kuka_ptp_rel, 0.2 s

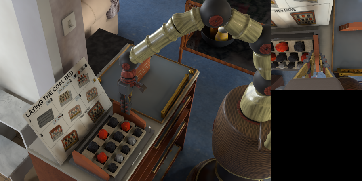R joints -10 20 32 84 9 43 18, 619 135 108, 0 11 -99, -25 -96 -10, 15. Torso joints 219. Base. Camera 297 1135 1369, 18 -65 -73, -96 -28 1

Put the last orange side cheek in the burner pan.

PTP_REL {A1 0.20, A2 0.25, A3 -0.04, A4 -0.24, A5 0.00, A6 0.06, A7 -0.20}
GRIP(0.4)
